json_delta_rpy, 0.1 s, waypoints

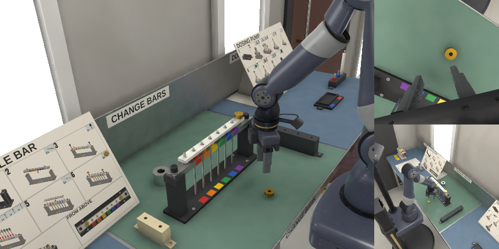R 351 50 92, 1 0 -100, -71 70 -1, 49. Base. Camera -71 863 712, 58 -67 -47, -77 -63 -6

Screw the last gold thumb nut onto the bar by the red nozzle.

{"arm": {"position": {"x": -23.3, "y": 13.2, "z": -36.3}, "rotation": {"roll": -0.1, "pitch": 0.1, "yaw": 22.6}}, "base": {"forward": -0.2, "left": 0.3, "turn_left": 0.0}}
